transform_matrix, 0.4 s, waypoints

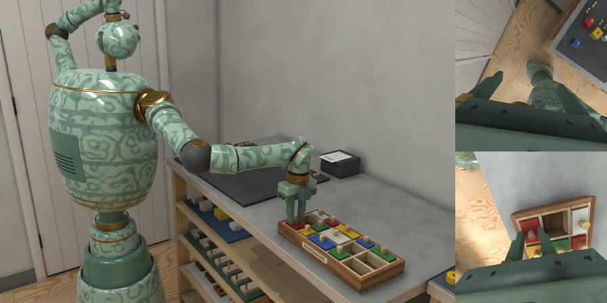R 170 -701 67, 0 1 -100, 94 -35 0, 29. L 287 239 485, 10 0 -100, 1 -100 0, 110. Base. Camera -803 -1235 680, 73 59 -34, 63 -78 -1
right matrix: 0.353 0.936 0.002 0.170 0.936 -0.353 0.008 -0.701 0.008 -0.001 -1.000 0.067; gripper: 0.029
left matrix: 0.995 0.005 0.097 0.287 0.005 -1.000 -0.003 0.239 0.097 0.004 -0.995 0.485; gripper: 0.110
base: 0.000 0.000 0.000

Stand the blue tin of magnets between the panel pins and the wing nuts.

right matrix: 0.345 0.939 0.006 0.227 0.939 -0.345 0.006 -0.672 0.008 0.003 -1.000 0.102
left matrix: 0.995 0.005 0.097 0.287 0.005 -1.000 -0.004 0.240 0.097 0.004 -0.995 0.485
